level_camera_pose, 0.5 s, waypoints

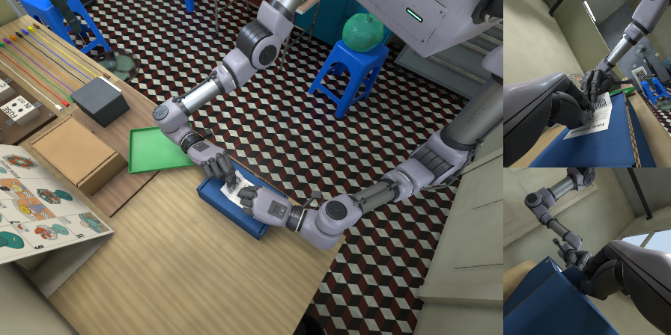R -23 614 262, 50 50 -71, 49 -83 -25, 0, tips 15 39 123, 21 52 125, 5 52 124, -12 43 56, -28 40 50. L 20 624 231, -62 69 38, 68 71 -19, 0, tips 15 -45 122, 21 -53 126, 5 -50 124, -11 -40 62, -27 -38 56. Base. Camera 1506, 5 89 45, 100 -6 0
R494653315550550429549417475000t500500500i500500500m500500500r500500500l500500500 L505656308438569538568571481000t500500500i500500500m500500500r500500500l500500500 B500500500

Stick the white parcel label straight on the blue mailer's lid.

R495653315550550429549417475016t500489501i501508501m500508501r500498506l501498505 L505658308439569538568571481000t500498500i499508497m500503499r500500501
